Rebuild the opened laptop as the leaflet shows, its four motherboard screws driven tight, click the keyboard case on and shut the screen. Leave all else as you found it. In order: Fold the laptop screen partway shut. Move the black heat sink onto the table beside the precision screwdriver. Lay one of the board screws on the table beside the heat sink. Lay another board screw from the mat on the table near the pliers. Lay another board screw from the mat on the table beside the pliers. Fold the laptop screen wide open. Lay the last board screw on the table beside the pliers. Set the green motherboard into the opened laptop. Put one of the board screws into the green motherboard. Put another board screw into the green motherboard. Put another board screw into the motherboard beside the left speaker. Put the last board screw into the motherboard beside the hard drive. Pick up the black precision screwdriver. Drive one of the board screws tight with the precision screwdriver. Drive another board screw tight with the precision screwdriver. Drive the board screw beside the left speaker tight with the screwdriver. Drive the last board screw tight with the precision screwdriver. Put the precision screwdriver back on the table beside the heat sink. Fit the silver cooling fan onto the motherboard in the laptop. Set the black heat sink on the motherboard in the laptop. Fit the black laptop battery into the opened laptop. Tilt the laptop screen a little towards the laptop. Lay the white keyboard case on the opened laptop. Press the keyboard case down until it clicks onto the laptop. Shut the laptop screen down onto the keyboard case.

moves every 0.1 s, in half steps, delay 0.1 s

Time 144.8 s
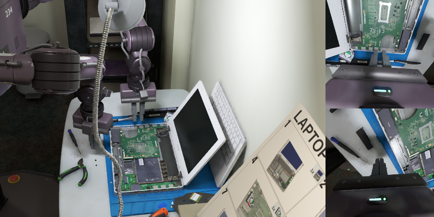C537 R451725497502600505595500470001e443618432 L482720528500600496401499486011e459622594

R502480508526498493500 L484478490476506502500e471490545
R502482508530500491500 L478482488470506501500
R500480508532500491500 L476482486466508503500
R502476510534498491500 L476478484464508503500
R502478510534498489500 L474478483462508503500
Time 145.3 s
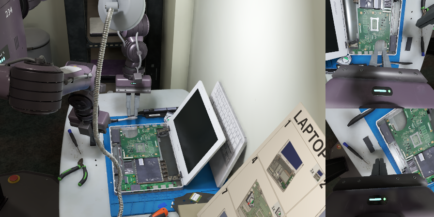C537 R451720499508595530596501471001e439618416 L477714524497596472400495493011e451622605

R500478508532500489500 L474478485462508501500
R500476508532500491500 L476478486464508501500
R500476508534498491500 L476478486464508503500
R502476508534498491500e451518445 L476476486464508503500
R502476508534500491500 L476476488464506503500
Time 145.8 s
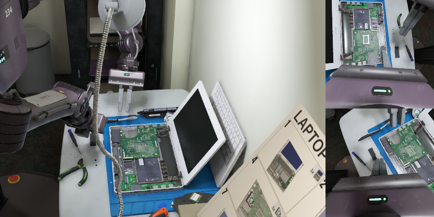C537 R451712501516579559596501472001e426624396 L471707519492580441400493503011e437626618

R502474508534500489500 L476476488464506503500
R500474506532500491500 L474476487464508503500
R500474506532498491500 L476476488464508503500
R500474506534498489500 L476474490464508503500
R502474504534500489500 L474474489464508503500
